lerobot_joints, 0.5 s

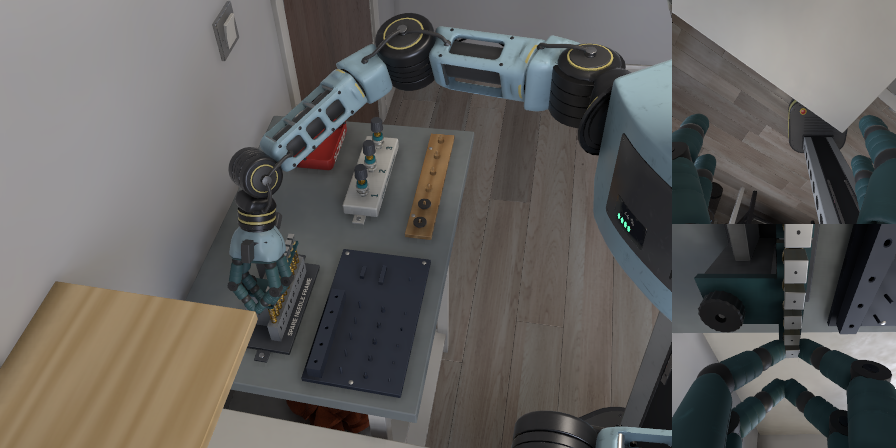R joints 89 56 -106 74 -67 55 44, 589 -306 118, 25 36 -90, -82 57 0, 3, tips 18 -4 130, 19 16 131, -19 5 130, -19 -4 130. L joints 150 46 -147 109 -55 75 -52, 441 261 285, 0 0 -100, 0 -100 0, 112, tips 19 66 131, 19 -66 131, -19 -66 131, -19 66 131. Torso joints 778. Base. Camera 628 460 1072, -16 -66 -73, -93 35 -11
{"right_j1.pos": 89.3, "right_j2.pos": 56.1, "right_j3.pos": -105.6, "right_j4.pos": 74.3, "right_j5.pos": -67.0, "right_j6.pos": 54.6, "right_j7.pos": 44.5, "right_grip.pos": 3, "right_thumb_x.pos": 18.2, "right_thumb_y.pos": -3.9, "right_thumb_z.pos": 129.7, "right_index_x.pos": 18.6, "right_index_y.pos": 15.6, "right_index_z.pos": 130.8, "right_middle_x.pos": -18.6, "right_middle_y.pos": 5.0, "right_middle_z.pos": 129.9, "right_ring_x.pos": -18.6, "right_ring_y.pos": -4.4, "right_ring_z.pos": 130.0, "left_j1.pos": 150.4, "left_j2.pos": 46.3, "left_j3.pos": -146.8, "left_j4.pos": 108.6, "left_j5.pos": -55.5, "left_j6.pos": 75.0, "left_j7.pos": -52.4, "left_grip.pos": 100, "left_thumb_x.pos": 18.6, "left_thumb_y.pos": 66.1, "left_thumb_z.pos": 131.0, "left_index_x.pos": 18.6, "left_index_y.pos": -66.1, "left_index_z.pos": 131.0, "left_middle_x.pos": -18.6, "left_middle_y.pos": -66.1, "left_middle_z.pos": 131.0, "left_ring_x.pos": -18.6, "left_ring_y.pos": 66.1, "left_ring_z.pos": 131.0, "t1.pos": 778.2, "forward.pos": 0.0, "left.pos": 0.0, "turn_left.pos": 0.0}

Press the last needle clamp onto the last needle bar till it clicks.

{"right_j1.pos": 90.5, "right_j2.pos": 56.9, "right_j3.pos": -105.3, "right_j4.pos": 75.5, "right_j5.pos": -67.4, "right_j6.pos": 55.7, "right_j7.pos": 45.4, "right_grip.pos": 0, "right_thumb_x.pos": 18.5, "right_thumb_y.pos": 17.2, "right_thumb_z.pos": 117.1, "right_index_x.pos": 18.6, "right_index_y.pos": -24.3, "right_index_z.pos": 103.4, "right_middle_x.pos": -18.6, "right_middle_y.pos": -28.3, "right_middle_z.pos": 103.4, "right_ring_x.pos": -18.6, "right_ring_y.pos": 28.5, "right_ring_z.pos": 104.0, "left_j1.pos": 150.6, "left_j2.pos": 46.4, "left_j3.pos": -146.8, "left_j4.pos": 108.6, "left_j5.pos": -55.4, "left_j6.pos": 75.1, "left_j7.pos": -52.4, "left_grip.pos": 100, "left_thumb_x.pos": 18.6, "left_thumb_y.pos": 66.1, "left_thumb_z.pos": 131.0, "left_index_x.pos": 18.6, "left_index_y.pos": -66.1, "left_index_z.pos": 131.0, "left_middle_x.pos": -18.6, "left_middle_y.pos": -66.1, "left_middle_z.pos": 131.0, "left_ring_x.pos": -18.6, "left_ring_y.pos": 66.1, "left_ring_z.pos": 131.0, "t1.pos": 777.6, "forward.pos": -0.1, "left.pos": 0.0, "turn_left.pos": 0.0}
